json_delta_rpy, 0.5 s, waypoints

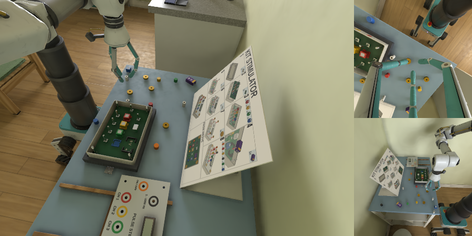R 359 -88 82, 0 -1 -100, 3 100 -1, 34, tips 0 -23 200, 20 12 200, -21 12 200. Base. Camera 627 -631 557, -4 62 -78, 98 16 8

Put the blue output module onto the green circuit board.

{"arm": {"position": {"x": -35.7, "y": 125.9, "z": -20.0}, "rotation": {"roll": 0.7, "pitch": -0.1, "yaw": -0.3}, "thumb": {"thumb_x": 0.0, "thumb_y": 0.1, "thumb_z": 0.1}, "index": {"index_x": 0.4, "index_y": -0.5, "index_z": 0.2}, "middle": {"middle_x": 0.4, "middle_y": -0.6, "middle_z": 0.2}}, "base": {"forward": 0.0, "left": 0.7, "turn_left": 0.0}}
